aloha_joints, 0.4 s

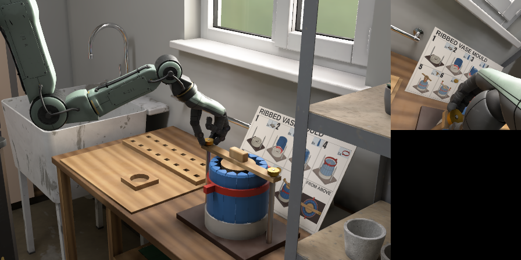R joints 44 4 109 4 -76 -5, 479 -333 245, 1 0 -100, 78 -62 1, 19, tips 11 37 148, 32 70 149, 10 80 151, -14 51 68. Torso joints 831. Camera -702 -1154 814, 75 55 -35, 59 -80 0
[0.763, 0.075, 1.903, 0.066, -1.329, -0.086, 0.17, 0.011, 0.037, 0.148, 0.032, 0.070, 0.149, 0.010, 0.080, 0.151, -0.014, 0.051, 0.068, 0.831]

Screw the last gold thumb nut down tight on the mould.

[0.752, 0.076, 1.904, 0.020, -1.334, -0.028, 0.03, 0.027, 0.077, 0.131, 0.028, 0.057, 0.143, 0.007, 0.053, 0.139, -0.014, 0.052, 0.067, 0.831]
